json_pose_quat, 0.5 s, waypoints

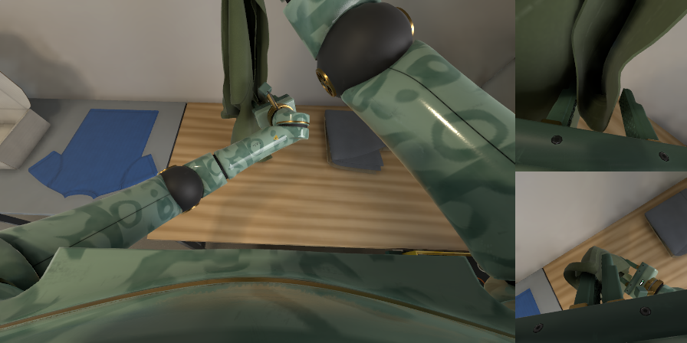R 580 29 1341, 58 -22 -78, -36 -93 0, 4. L 605 -4 1018, 86 34 -38, 42 -89 16, 48. Base. Camera 103 1 1454, 49 1 -87, 2 -100 0
{"right": {"position": [0.580, 0.029, 1.341], "rotation": [0.059, 0.928, -0.175, 0.323], "gripper": 0.004}, "left": {"position": [0.605, -0.004, 1.018], "rotation": [0.057, -0.799, -0.225, -0.554], "gripper": 0.048}, "base": [0.000, 0.000, 0.000]}

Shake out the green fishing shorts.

{"right": {"position": [0.580, 0.029, 1.342], "rotation": [0.058, 0.928, -0.175, 0.325], "gripper": 0.007}, "left": {"position": [0.604, -0.005, 1.018]}}
